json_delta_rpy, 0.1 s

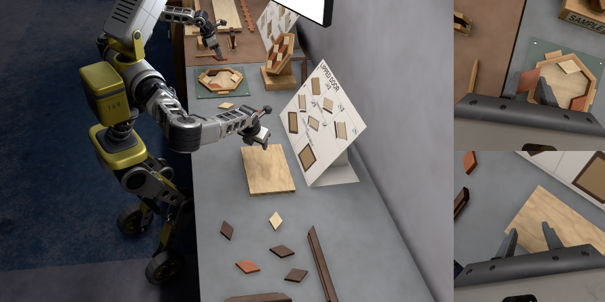R 334 -392 924, 40 17 -90, 38 -92 0, 51. L 568 219 928, 37 -16 -91, -41 -91 -1, 37. Base. Camera -360 -1220 1897, 41 60 -69, 83 -56 0

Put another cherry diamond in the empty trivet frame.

{"right": {"position": {"x": -6.9, "y": -22.4, "z": -0.2}, "rotation": {"roll": 0.1, "pitch": -0.1, "yaw": -3.1}}, "left": {"position": {"x": 0.5, "y": -4.3, "z": -0.9}, "grip": 0.29}}
